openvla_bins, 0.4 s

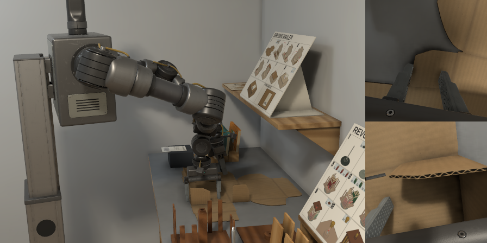R 79 289 1774, 5 97 23, -99 7 -10, 109. L 178 213 2010, 26 95 16, 10 14 -99, 41. Base. Camera 711, -3 -97 -23

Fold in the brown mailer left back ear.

128 128 128 128 128 128 251 127 111 117 117 133 114 91 128 128 128
